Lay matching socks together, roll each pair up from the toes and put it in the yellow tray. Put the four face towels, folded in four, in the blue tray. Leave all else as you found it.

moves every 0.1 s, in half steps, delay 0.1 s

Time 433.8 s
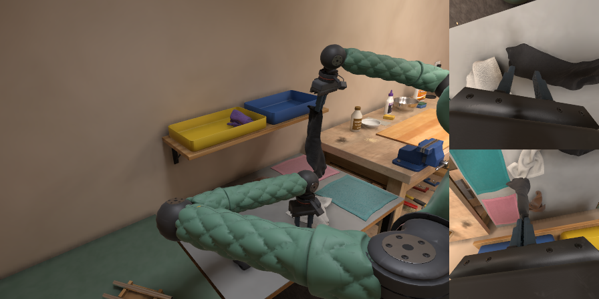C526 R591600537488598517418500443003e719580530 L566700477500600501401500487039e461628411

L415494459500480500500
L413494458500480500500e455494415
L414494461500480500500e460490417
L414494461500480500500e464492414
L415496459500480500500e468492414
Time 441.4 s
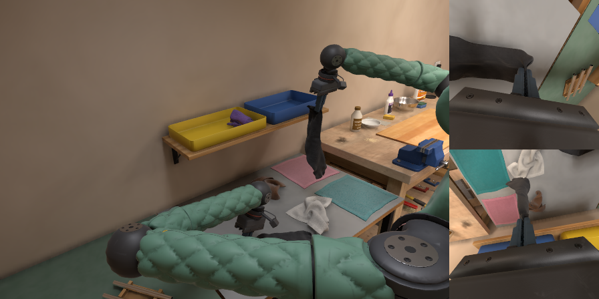C526 R591600537488598517418500443003e719580530 L505699452469591472432458439004e443619374

hold
hold
L501498498
hold
hold
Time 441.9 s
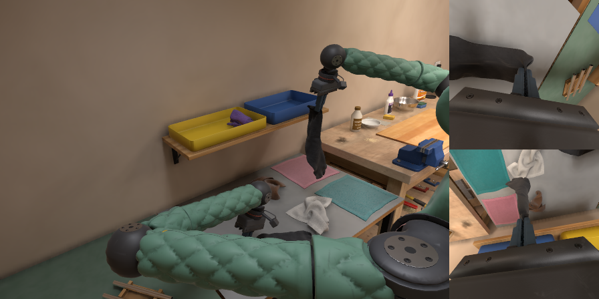C526 R591600537488598517418500443003e719580530 L505699452469591472432458439004e443619374

hold
hold
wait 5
L501498498510496491500
L501498498521494480500
L499498497527492476500e484510429
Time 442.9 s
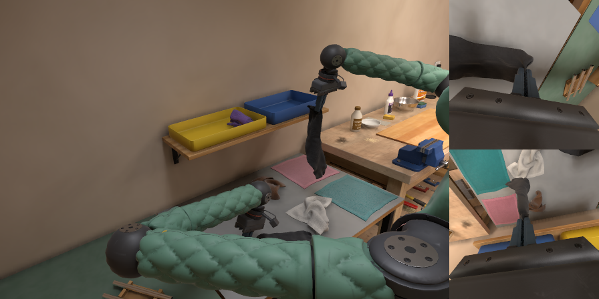C526 R591600537488598517418500443003e719580530 L505699452471592474432461438004e442619372

L500500496529492477500
L501500498529492475500
L501498498528492475500
L500496500528492475500
L500496500528492475500
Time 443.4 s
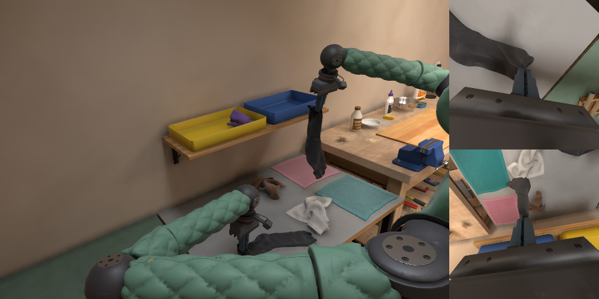C526 R591600537488598517418500443003e719580530 L505699452493600497432493427004e439622352

L500494500528492475500
L500494500527490476500e500512431
L500494500527490476500
L502492501529492475500
L503492499529492475500
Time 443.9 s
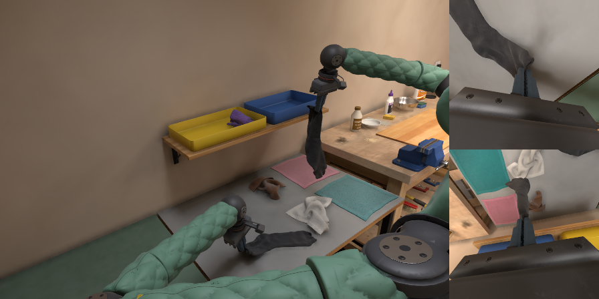C526 R591600537488598517418500443003e719580530 L505698453514597521440525424004e438625331

L501492498526492478500
L500494500517496485500
L500496500
hold
hold
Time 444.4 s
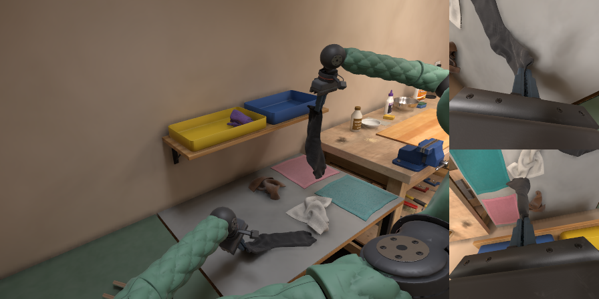C526 R591599536488598517418500443003e719580530 L505697453527588539449547428004e440627318

hold
hold
hold
hold
hold
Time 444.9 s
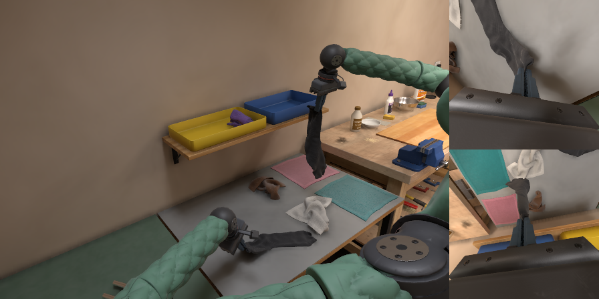C526 R591600536488598517418500443003e719580530 L505697453527588539449547428004e440627318

hold
hold
hold
hold
hold
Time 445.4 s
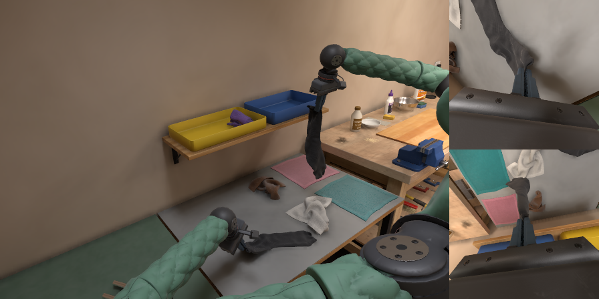C526 R591600537488598517418500443003e719580530 L505697453527588539449547428004e440627318

hold
hold
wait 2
L514476508509502493500
L524454514520504487500e501494492
L530444517524504484500
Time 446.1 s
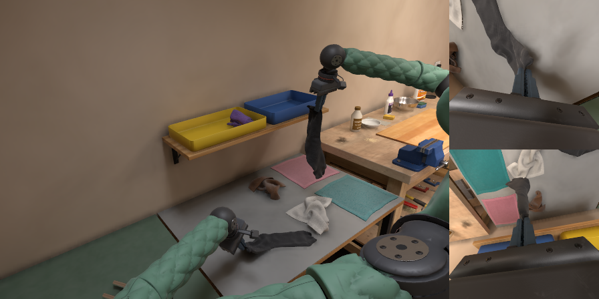C526 R590600537488598517418500443003e719580530 L506695454529587541450550429004e440627317

L530446517525504482500
L531460519519504484500
L530470523516504487500
L529476525513506490500
L527478524513506490500
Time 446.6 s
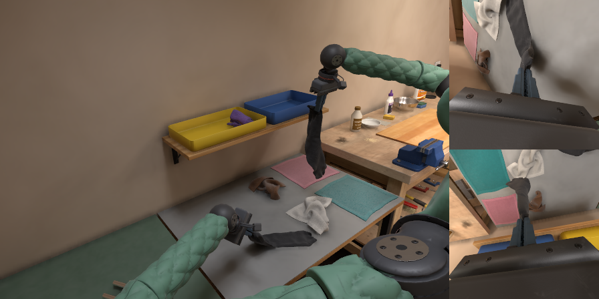C526 R591599536488598517418500443003e719580530 L514684459542573554455568442004e440627315

L527478524513504490500
L526480521513504490500
L516486513
L507492503
L503496499503500499500
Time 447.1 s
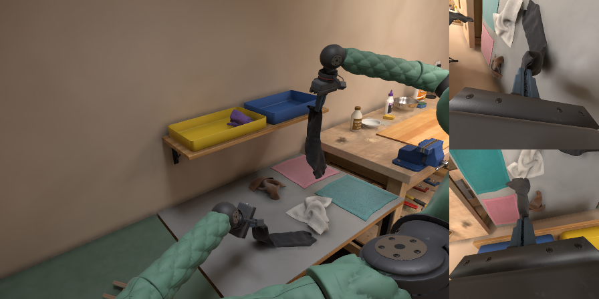C526 R591600537488598517418500443003e719580530 L519680465549564558459576451004e440629318

hold
hold
hold
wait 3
L487518480497498503500
L471540460493494506500e504494469
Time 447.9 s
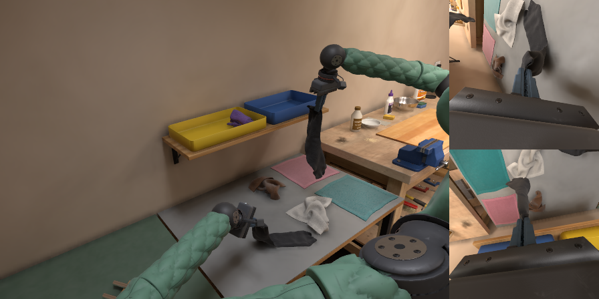C526 R591600537488598517418500443003e719580530 L519679465550564559459577451004e440629318

L464550451491492507500
L464552451490494509500
L471556454490496509500
L475560460491498507500
L479564461491500507500
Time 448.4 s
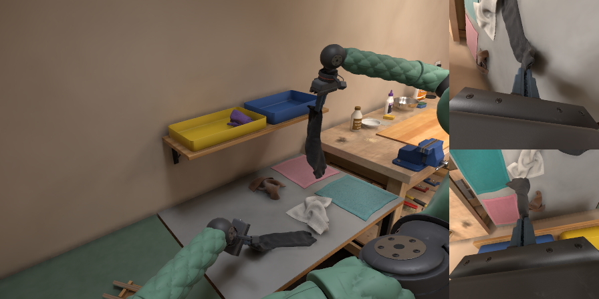C526 R591599536488598517418500443003e719580530 L511692453542571556457570443004e442628308

L483560463491500507500
L488544471
L493528484
L497518492
L498516495499500502510
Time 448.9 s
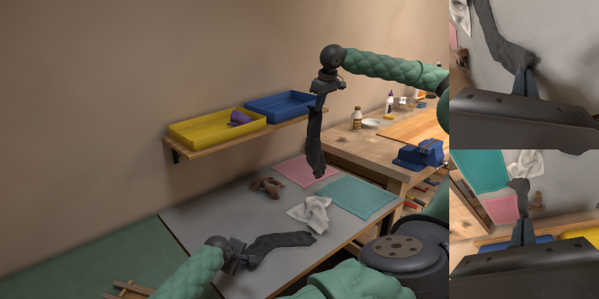C526 R590600536488598517418500443003e719580530 L506706446539576552454565439004e443630303

L497510492499500502506
L497502492500500500513
L495498491
L496496490500500500516
L496496490
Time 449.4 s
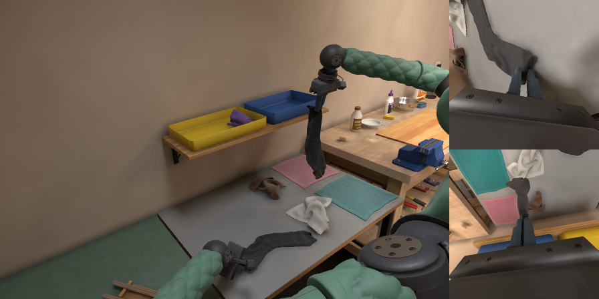C526 R590600536488598517418500443003e719580530 L505709444539576552454565439017e444630301

L496496490
L491494485499500502500e500490500
L487490480497500503505
L484486476497500503500
L485482474494500504505
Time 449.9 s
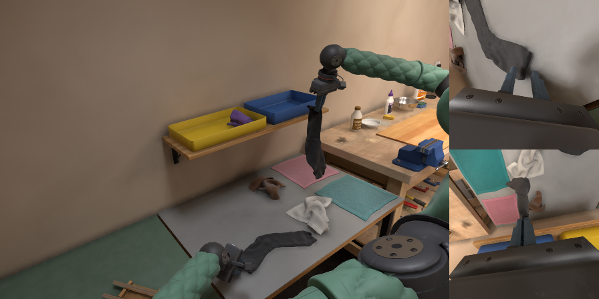C526 R590600537488598517418500443003e719580530 L502708440538577551453564439031e444628298

L477458471487504510500
L474432468481506516505
L472418467477506519500
L467418465477508519500
L451434456484510513500
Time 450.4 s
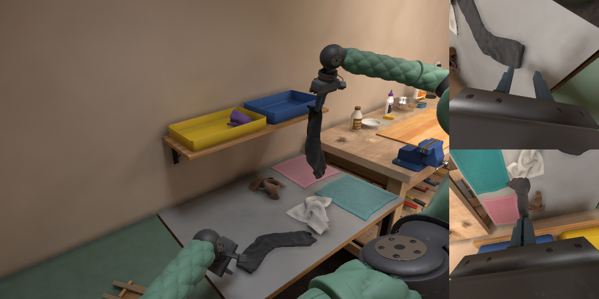C526 R590599536488598517418500443003e719580530 L496696433531586540446551433041e445621292

L432454449492510503500
L422464442498512499500
L421466444500512500500
L421468444500512500500
L420466446500512500500
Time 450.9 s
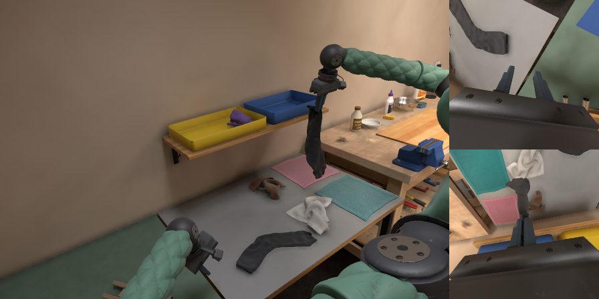C526 R590599536488598517418500443003e719580530 L478683420530590531437543436041e451614278

L423466445499512502500
L428468449499512502500
L455478467
hold
hold
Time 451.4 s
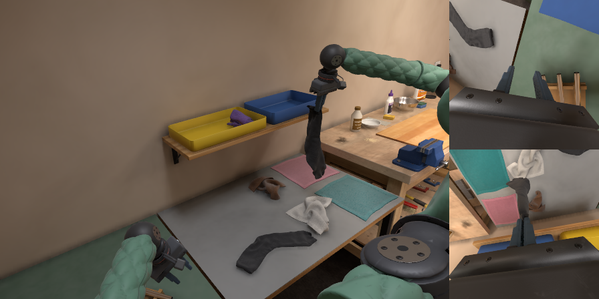C526 R590599536488598517418500443003e719580530 L459676407533590528431543442041e457610267

hold
hold
hold
L504496500
hold
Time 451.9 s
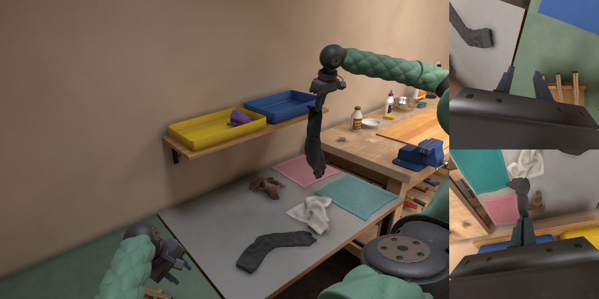C526 R590600536488598517418500443003e719580530 L459676407533590528431543442041e457610267

L504496502
hold
hold
L503496499
hold
hold
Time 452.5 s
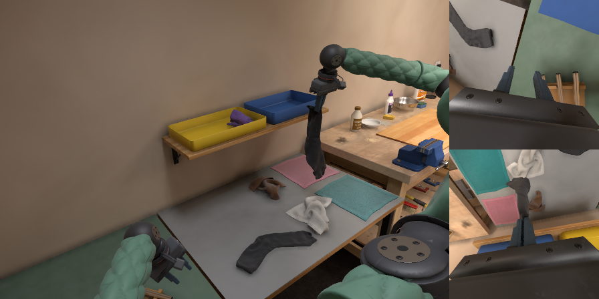C526 R590600536488598517418500443003e719580530 L459676407533590528431543442041e456610267

hold
R493500480 L510492502507512503500
R482502460 L516486502514524508500
R475502451 L519484501516528509500
R475500451e464488509 L520484499516528509500
R476502452e462488508 L519484501518526509500
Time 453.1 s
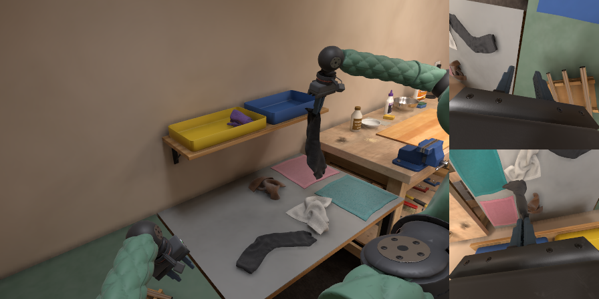C526 R587600530488598517418500443003e715579531 L461674408533589530422544456041e457610266

R476502452e462488508 L521484502518528509500
R476502452 L521484502518528509500
R476502452 L520484504518528509500
R475502449 L521484502518528509500
R476502452 L521486502516528509500
